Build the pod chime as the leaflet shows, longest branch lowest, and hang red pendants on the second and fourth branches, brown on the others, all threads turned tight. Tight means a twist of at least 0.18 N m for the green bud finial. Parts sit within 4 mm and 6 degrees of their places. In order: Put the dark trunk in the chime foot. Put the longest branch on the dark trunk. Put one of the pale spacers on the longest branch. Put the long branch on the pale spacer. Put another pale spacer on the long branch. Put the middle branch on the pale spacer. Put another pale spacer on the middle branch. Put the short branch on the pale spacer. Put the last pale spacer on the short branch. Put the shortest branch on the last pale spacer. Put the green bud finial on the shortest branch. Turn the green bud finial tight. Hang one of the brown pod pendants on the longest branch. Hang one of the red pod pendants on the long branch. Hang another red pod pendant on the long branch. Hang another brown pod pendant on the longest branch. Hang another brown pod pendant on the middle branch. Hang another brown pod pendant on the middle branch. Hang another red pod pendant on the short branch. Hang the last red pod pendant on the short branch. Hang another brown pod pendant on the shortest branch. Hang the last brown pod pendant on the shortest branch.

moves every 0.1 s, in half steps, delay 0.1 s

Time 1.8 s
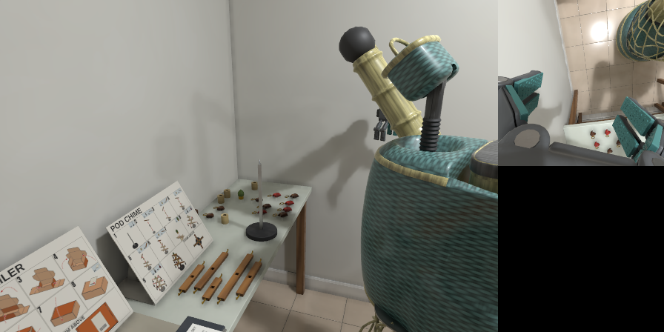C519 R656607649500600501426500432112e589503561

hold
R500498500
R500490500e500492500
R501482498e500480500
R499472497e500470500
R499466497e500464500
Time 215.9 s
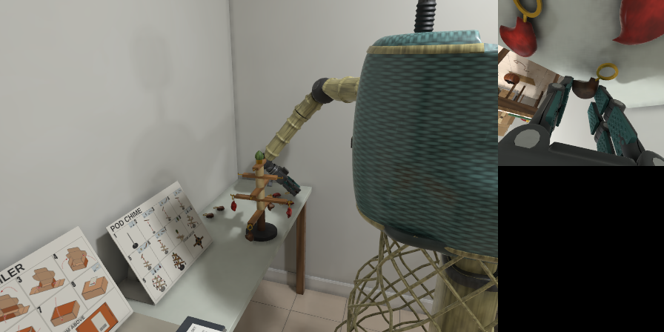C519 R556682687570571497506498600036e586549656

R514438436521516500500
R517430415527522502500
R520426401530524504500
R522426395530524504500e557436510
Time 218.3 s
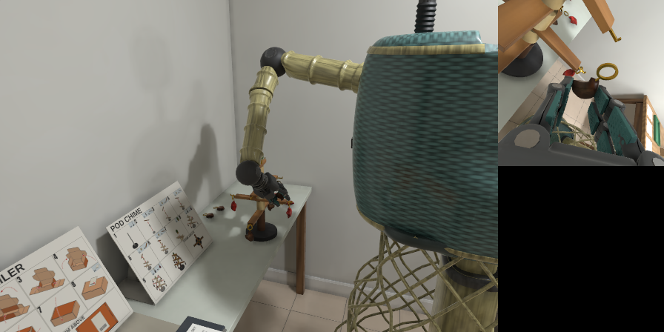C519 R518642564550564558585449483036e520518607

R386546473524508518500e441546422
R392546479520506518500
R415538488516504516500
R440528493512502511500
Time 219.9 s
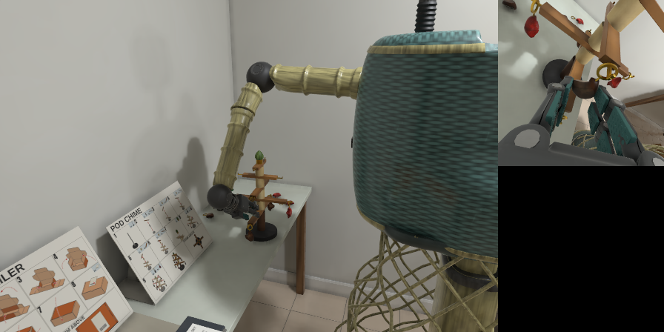C519 R494656567545560567589467470036e510529594

hold
hold
R501498498498498499500
R500498496498496499500
hold
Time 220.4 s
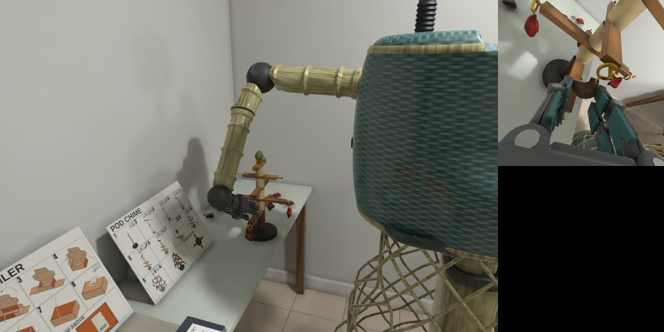C519 R494656567544560566589466471036e510529594

R501500498502500501514
hold
hold
hold
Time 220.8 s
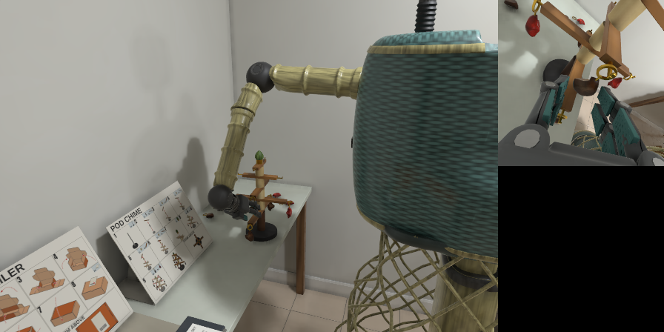C519 R495656567544560567590467471050e510529593

hold
hold
hold
hold
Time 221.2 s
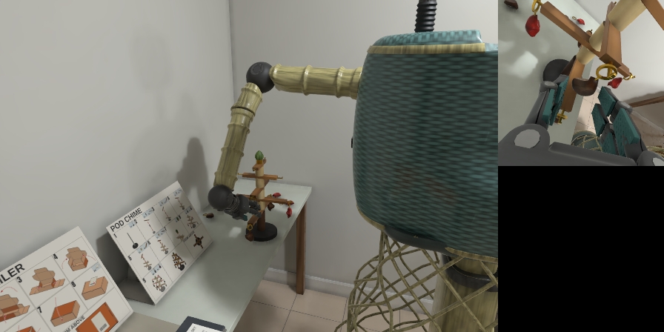C519 R495656567544560567590467471050e510529593

hold
hold
hold
hold
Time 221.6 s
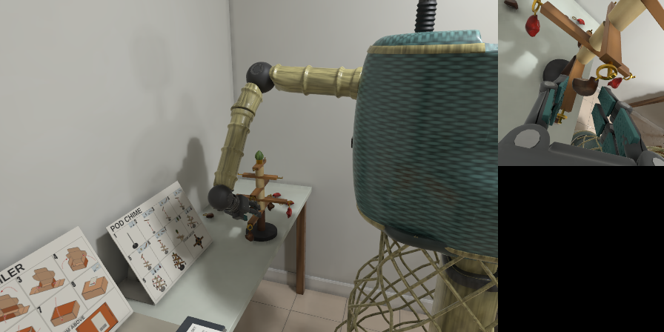C519 R495656567544560567590467471050e510529593

hold
hold
R488484481
R474468464
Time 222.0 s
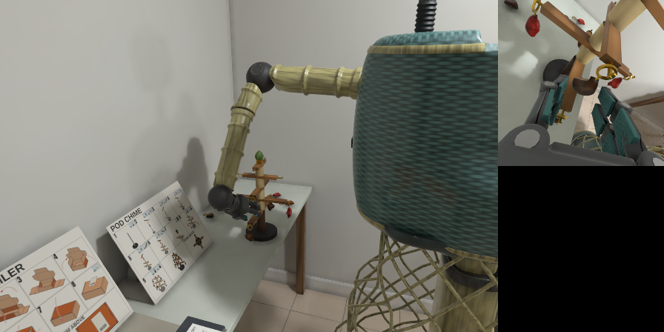C519 R494656567544560567590466471050e510529592

R465470468497498501500
R459486488492496502500
R438502515482490508500e512500523
R418514538474484513500
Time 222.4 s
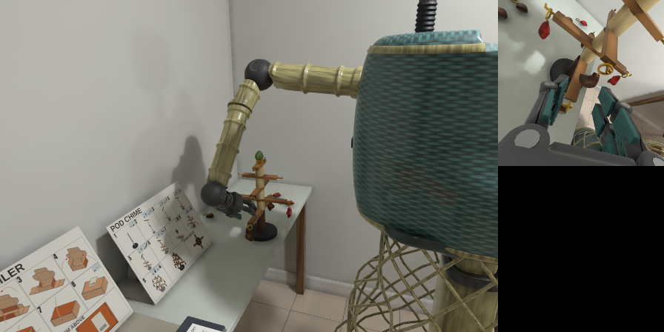C519 R486651562542563565591466475050e510526592

R409522561469480514500
R408526576465476512497
R417528591466474511500
R430530605466472511500
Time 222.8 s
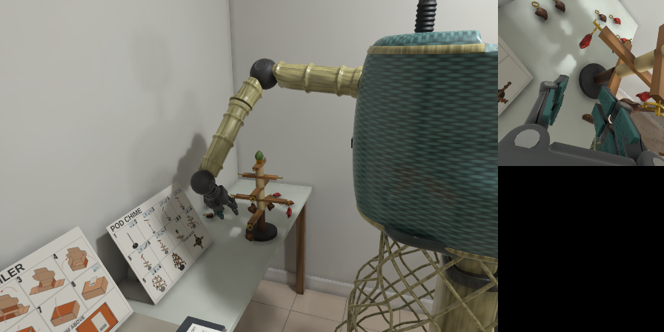C519 R467656575527580554596471496047e517527605

R447532615470470508500
R463532620471470506500
R478532621472472505500
R488532625475472504500
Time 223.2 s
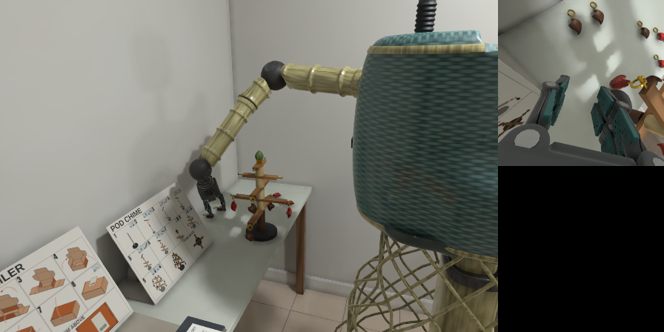C519 R457662599514591539595476522047e530532622

R496532627476472502500
R501534626474474501500
R504534625473474503500
R506536621475476504500
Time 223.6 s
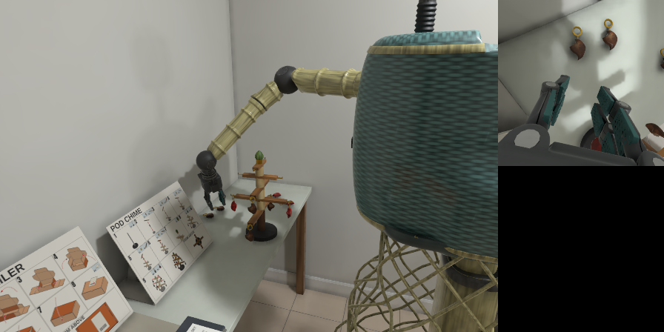C519 R456669626508597523588483544047e545540635

R506536617474476506500
R507536608475478507500
R507528585480484507500
R504520558485488505500
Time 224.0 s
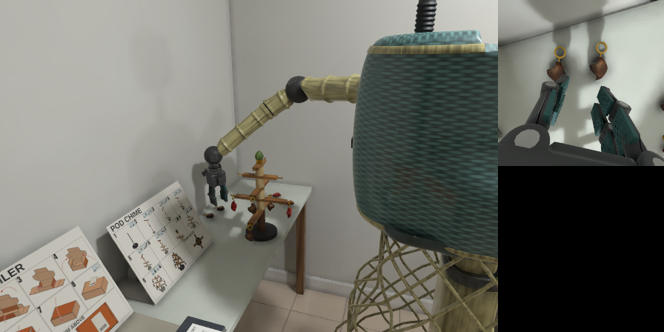C519 R457677650502600505580495560047e555552641

R502510529493494505500
hold
hold
hold
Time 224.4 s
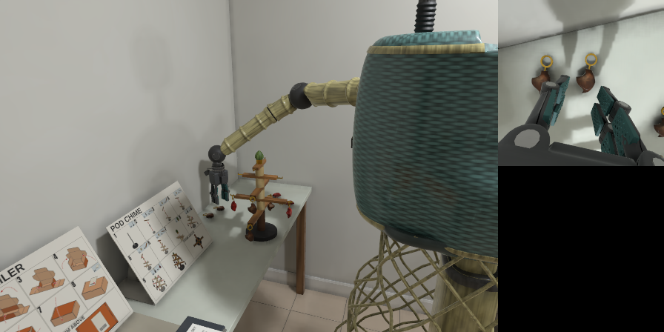C519 R457679655500600500578500563047e557555642

R503524502500492500500
R507548504501486498500
R508556502501488498500
R503546502500492500500
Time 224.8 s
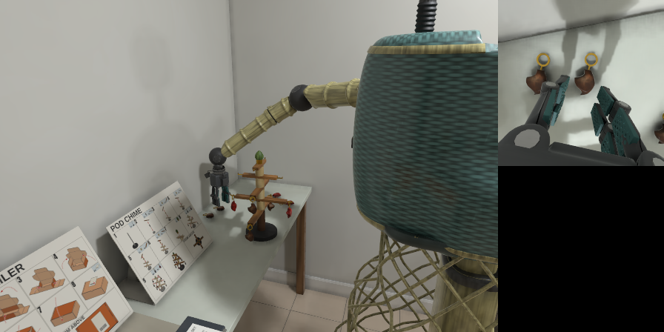C519 R458685656500600500573500568047e555560640

R502538501
R501530498
R499516497
hold
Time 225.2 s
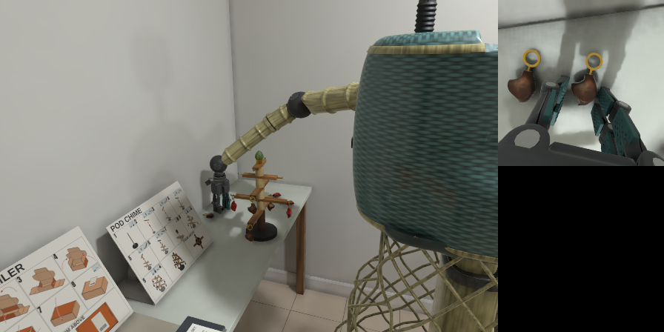C519 R459693656500600500572500570047e554565638

hold
R501498498500500500489
hold
R500500500
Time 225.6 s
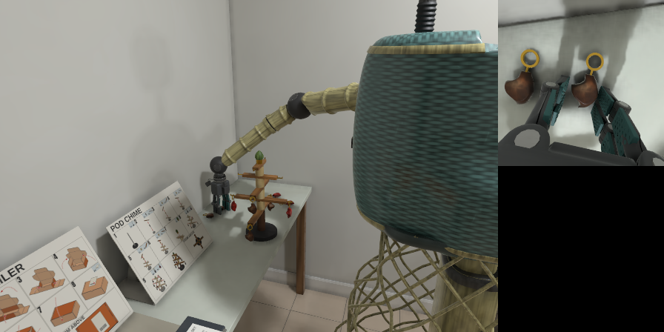C519 R459693656500600500572500570043e554565638

hold
hold
R501500498
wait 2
R500474500
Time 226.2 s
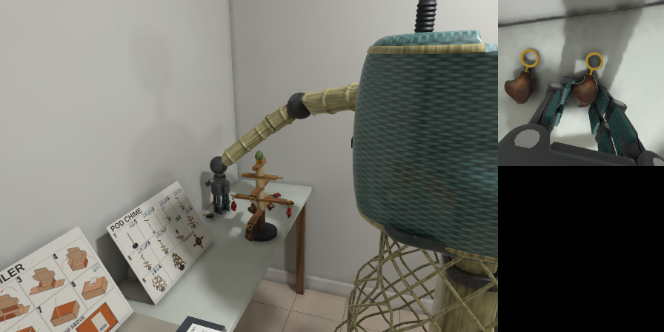C519 R459693656500600500572500570038e554565638

R503450499500498500500
R514442499502490504500
R534448497503478506500
R555446497501462510500
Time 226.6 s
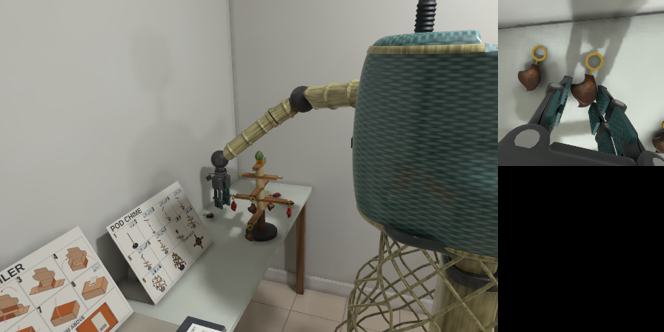C519 R462683656498600501566500575038e561555644

R572442495501450510500
R582438494502442513500
R583436492504440514500
R583436492502440513500
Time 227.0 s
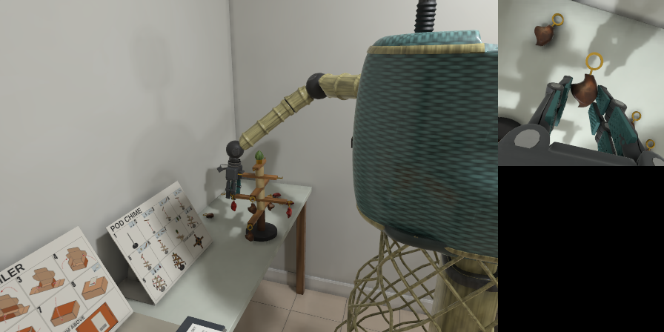C519 R478670655488599501531503595038e583543655

R581440491502438513500e622472533
R579442490500438512500e623480527
R578444489500440512500e621488519
R575446490497440512500
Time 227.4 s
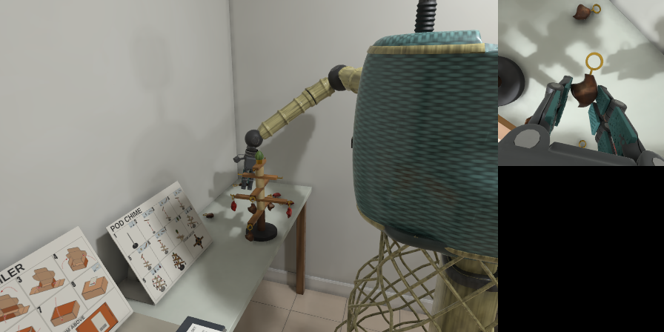C519 R495658653480598495486502599038e609538661

R571448488495438513500
R566452485490440513500
R562458485488440514500
R554464483482442515500
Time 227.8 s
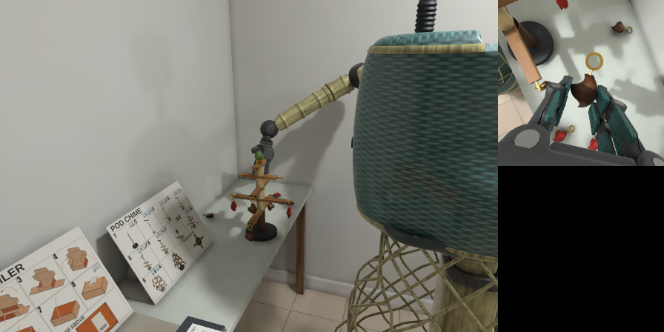C519 R510648650475595480445503583038e631538662

R545472478478444515500
R535480476472446516500
R526488476468450519500
R516496472466454519500
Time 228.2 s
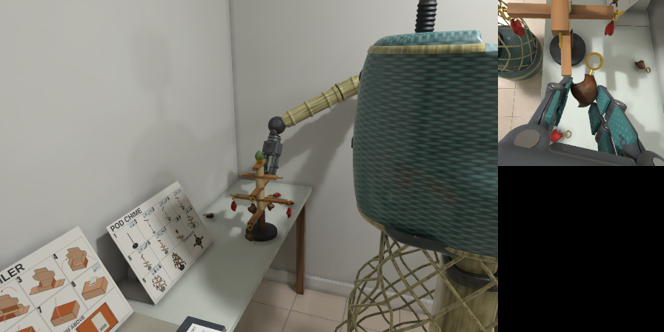C519 R518643645477585453416507554038e639541661

R511502474467460520500
R506506478474470517500
R503504483481478512500
R502502489489488507500
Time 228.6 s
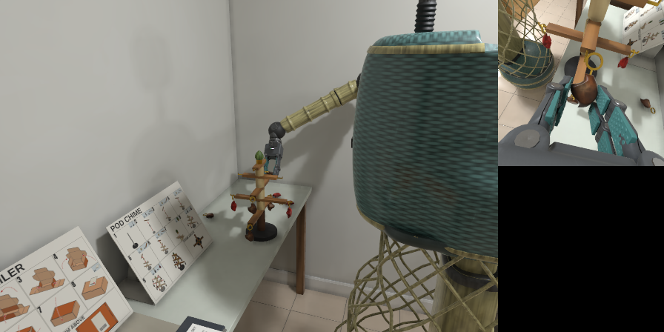C519 R520644640481572433405504532038e635545661

hold
hold
hold
R505516487503506499500
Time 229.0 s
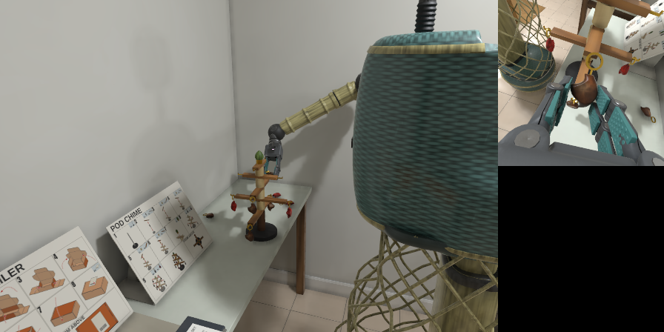C519 R520645640481570431405504530038e635546661

R509530477504508500500
R507530476502506501500
R499524481
R492522482497498501500
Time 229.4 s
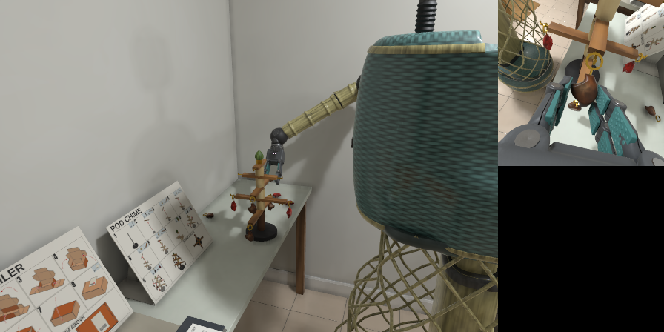C519 R521651636478571433406503534038e636547661

R489518480495496501500
R491516476494496503500
R493514473492496502500
R490512473491496504500
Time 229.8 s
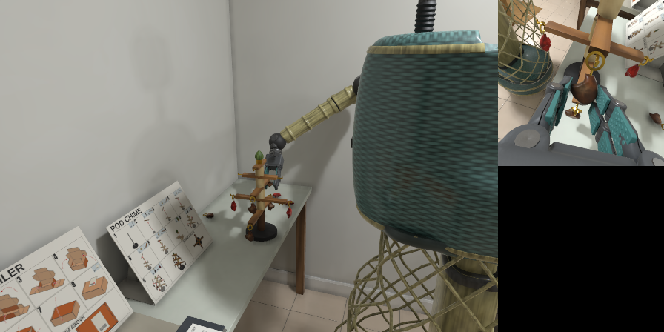C519 R519654631479567429405503531038e631550661

R490512473488496505500
R490510473488496505500
R491506476489496503500
R497502494
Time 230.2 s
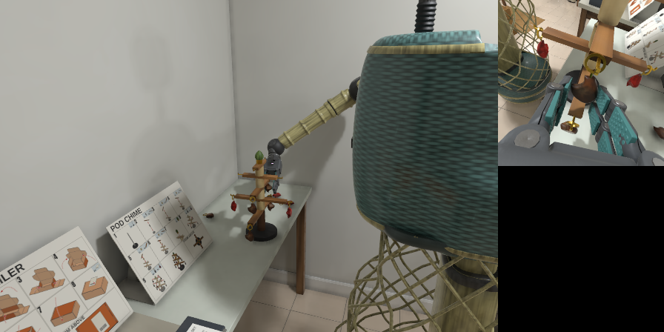C519 R517657626480560423404503528038e627553661

R504498509497498501500
R505498512
hold
hold
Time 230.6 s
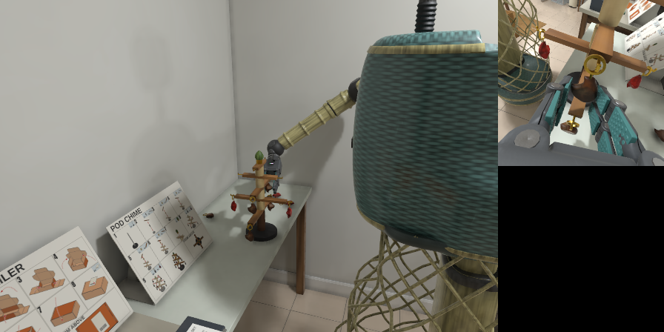C519 R518657628480559422404503527038e627554661

hold
R498500499
R497500501502498501500
hold
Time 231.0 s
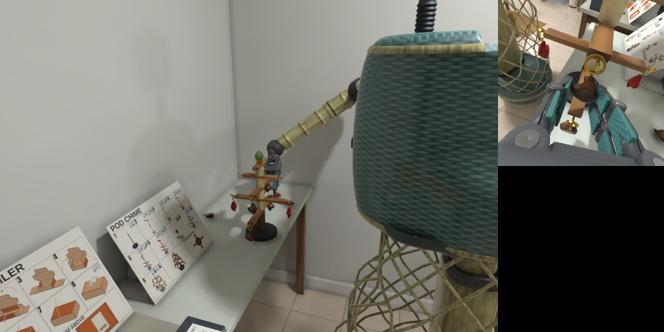C519 R517657628480559422404503526038e627554661

R498500499500500500512
hold
hold
hold
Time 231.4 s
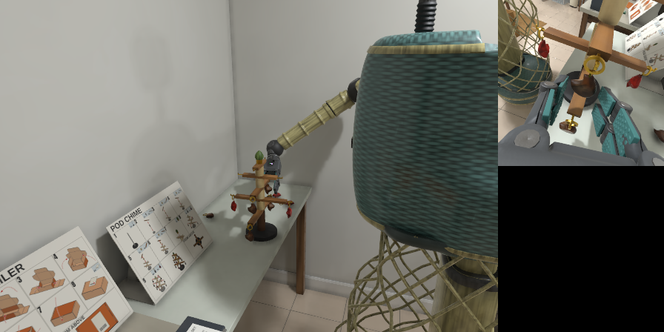C519 R517657628480559422404503526050e626554661

hold
hold
hold
hold
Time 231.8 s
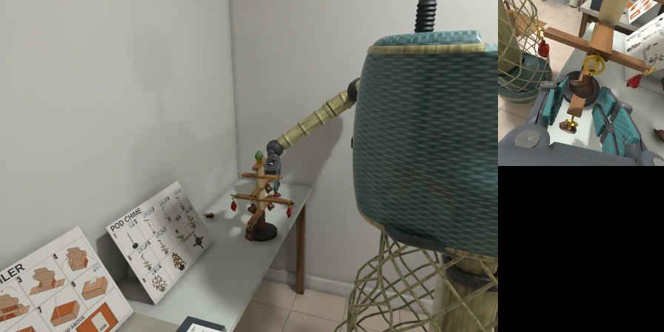C519 R517657628480559422404503526050e626554661

hold
hold
hold
hold
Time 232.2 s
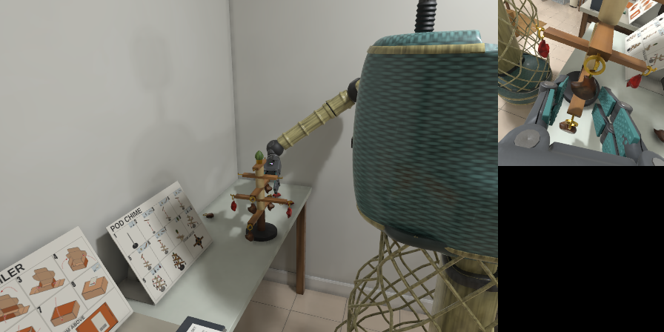C519 R517657628480559422404503526050e626554661

hold
hold
R504482521
R510468543501500498500
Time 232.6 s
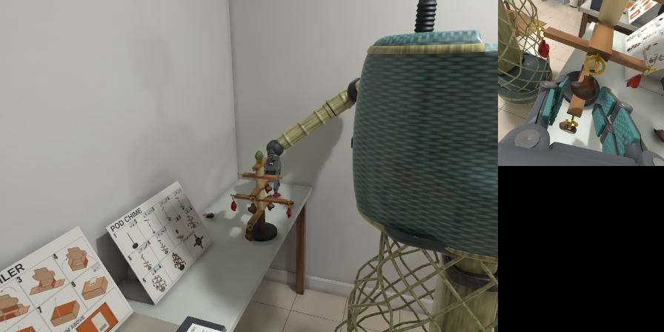C519 R517656630481559422404503526050e627553661

R511474548502504492500
R509492540505508484500
R509510544510518471500
R511522553515526462500
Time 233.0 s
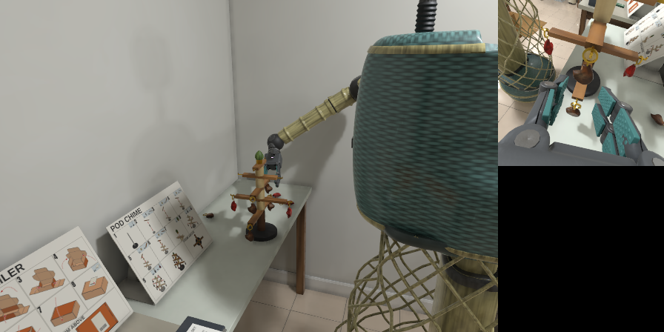C519 R520654640483564426407513533050e628550661

R513528558518530457500
R513530561520534454497
R512532563522536455500
R511534562523538456500
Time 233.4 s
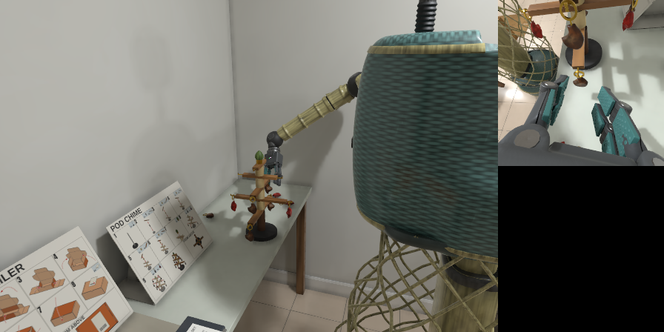C519 R523660653489578439426535558047e625547662

R511532562527540458500
R513532561527542460500e477488500
R513532561526544462500
R512532563527544465500
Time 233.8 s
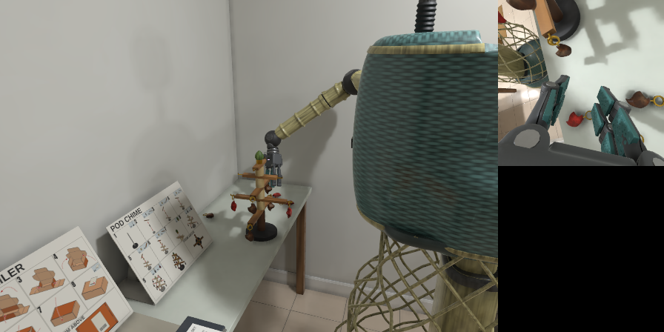C519 R526667667498590456460539583047e619544662

R511530562529544466500
R512528560529544466500
R510524559531544467500
R508520558530546469500
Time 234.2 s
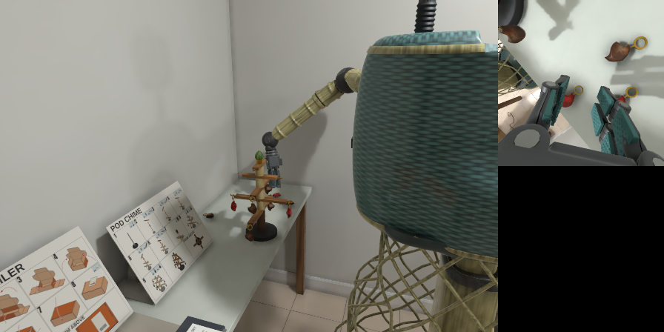C519 R528673680510596474498526597047e609542661

R506518557529544470500
R505516551527540474500
R504514537523532481500
R504510525519522488500
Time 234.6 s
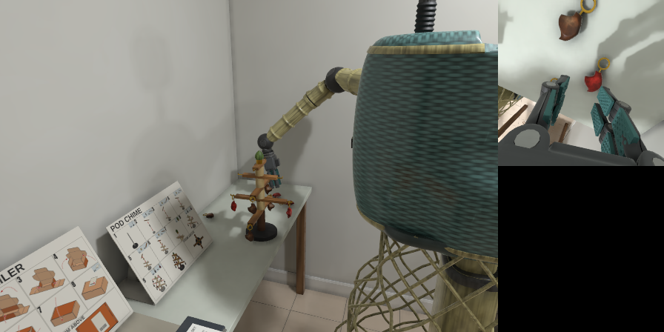C519 R530677692522597487530505595047e598541659

R502504513510512494500
R501500503504504498500
hold
hold
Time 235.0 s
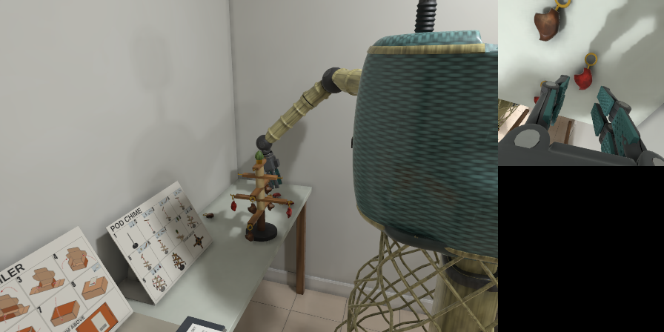C519 R530678693524597491536500593047e596541659

hold
hold
hold
R510522494
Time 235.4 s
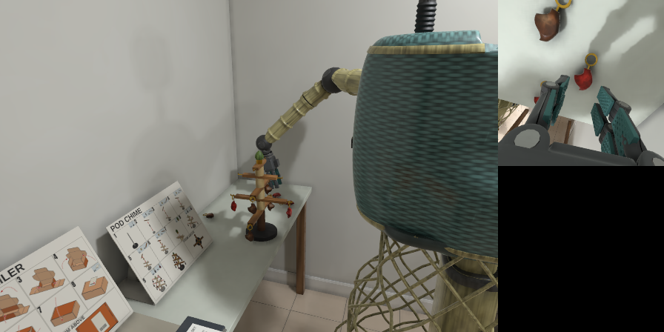C519 R530678693524597491535500594047e596541659

R518544492500502500500
R520552493
R513546494500502500500
R507538495
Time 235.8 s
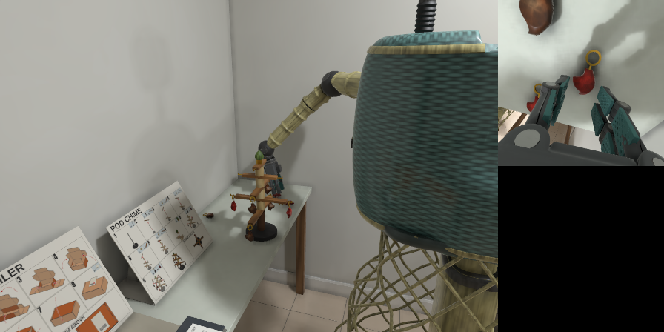C519 R533688692524597490537500593047e595547658

R503530495
R501516498
hold
hold
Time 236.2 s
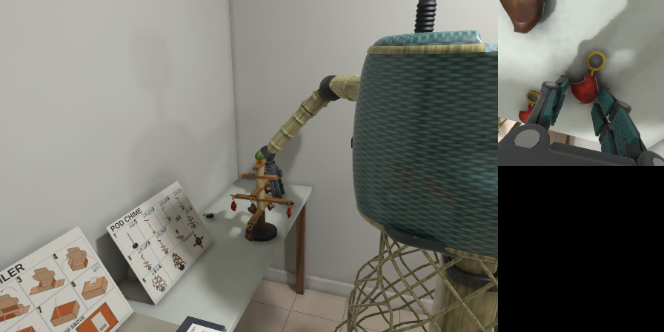C519 R534692692524597490537500593047e593550658

R501498498500500500489
hold
R501500498
hold
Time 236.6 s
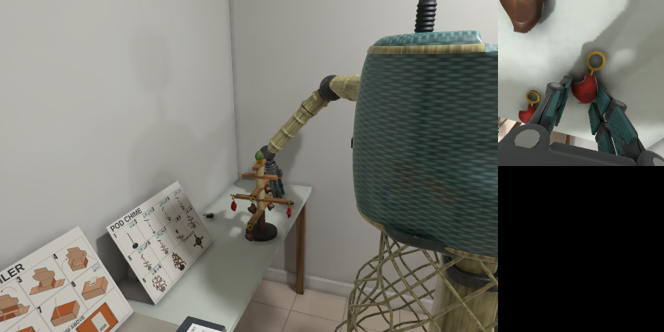C519 R534692692524597490537500593038e593550658

hold
R501500498500500500497
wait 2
R501474498
R500452496502500501500
R496448484506500506500
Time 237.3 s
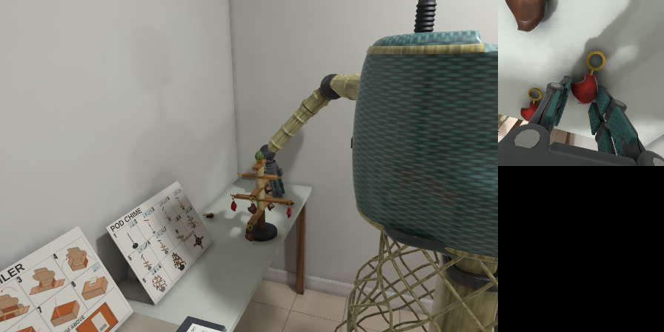C519 R534687692523597491537500593038e596546659

R492460461509500512500
R488464433517502523500
R487462411523502532500
R490462406523502536500
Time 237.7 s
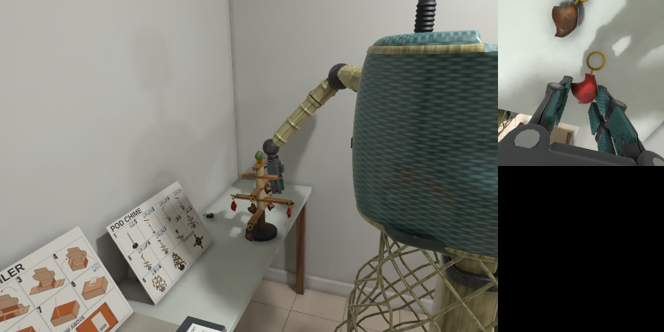C519 R532679679508600503538494592038e607534661

R490464413519502534500
R493468420518502533500e546464501
R495470425516500532500e550480501
R497470429515500534500
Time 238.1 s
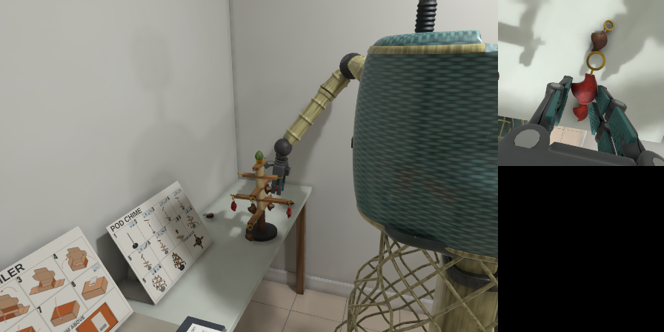C519 R530672662483597517540491591038e619526661

R500470433515502534500
R501468434515502534500
R503466430515502539500
R504464429516500544500
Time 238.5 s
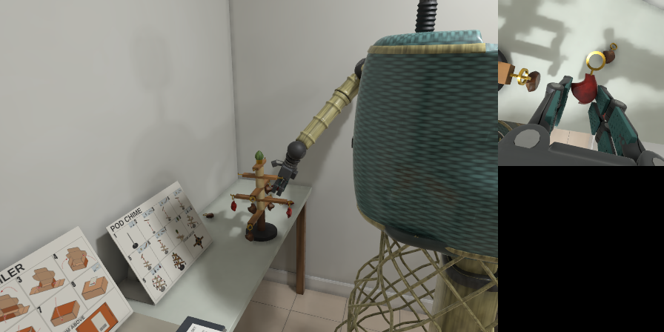C519 R530666646459587527543492590038e638535661

R510460430515500546500
R514458432512500546500
R516460433512498546500
R518462432511496548500
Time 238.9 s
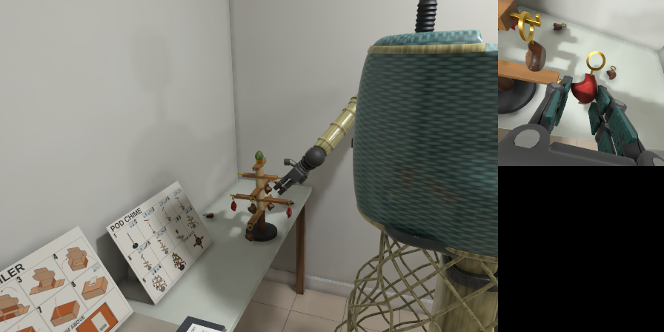C519 R533657631433566535545498589038e653544659

R522462430510492550500
R522460425512490551500
R520460405514488552500
R514464388517486551500
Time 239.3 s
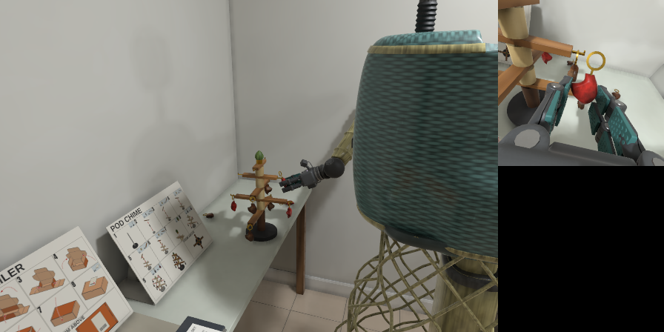C519 R537648614412534533537506593038e654550658

R502474381519486543500
R492486387520490533500
R488494410518494522500e391572497
R488500437514498512500e425556494
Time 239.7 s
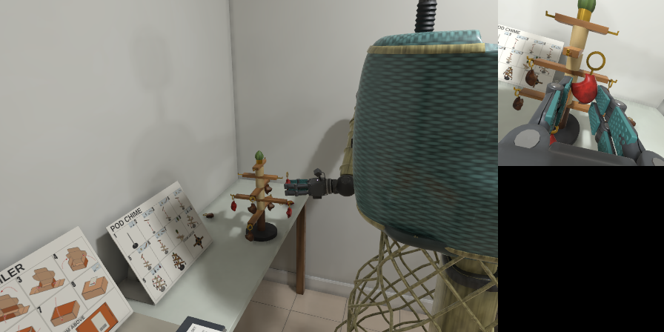C519 R537643591404507528529503596038e632564659

R493502468
hold
hold
R500502500
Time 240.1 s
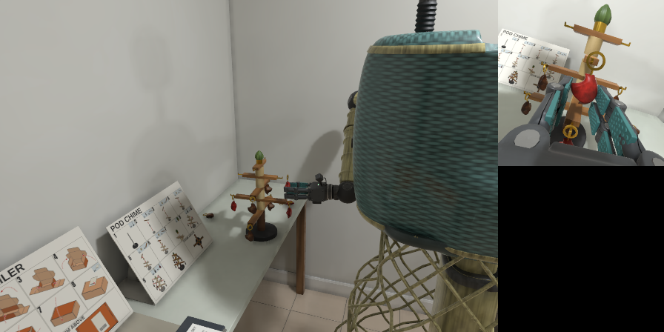C519 R536643587404504529529500596038e627568659

hold
hold
R487500502502498501500
R469502505502498504500
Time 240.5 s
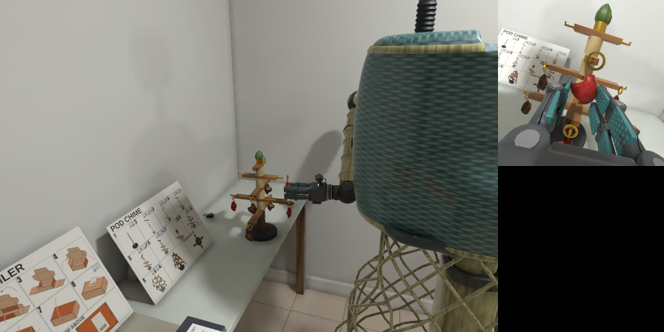C519 R535643587404504528528500596038e626568659

R464504507
R469504505
R480506507
R486510504
